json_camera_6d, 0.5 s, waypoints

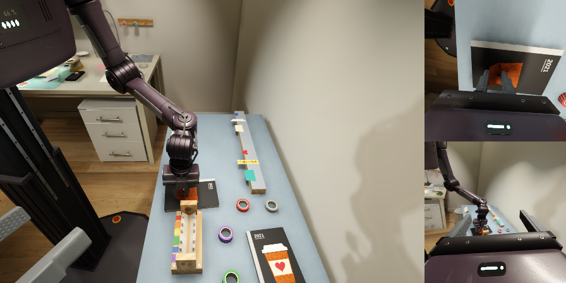R -176 91 218, 41 -51 75, 88 2 -47, 110. L -106 177 726, -9 78 62, 99 -2 16, 26. Base. Camera 628, 3 -77 -63
{"right": {"position": [-0.176, 0.091, 0.218], "rotation": [-0.231, -0.858, -0.459, 0.880, 0.016, -0.475], "gripper": 0.110}, "left": {"position": [-0.106, 0.177, 0.726], "rotation": [-0.138, -0.627, 0.766, 0.986, -0.015, 0.164], "gripper": 0.026}, "base": [0.000, 0.000, 0.000]}

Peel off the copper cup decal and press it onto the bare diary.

{"right": {"position": [-0.176, 0.091, 0.218], "rotation": [-0.230, -0.858, -0.459, 0.880, 0.018, -0.474], "gripper": 0.110}, "left": {"position": [-0.115, 0.181, 0.729], "rotation": [-0.137, -0.627, 0.767, 0.986, -0.009, 0.169], "gripper": 0.033}, "base": [0.000, 0.000, 0.000]}
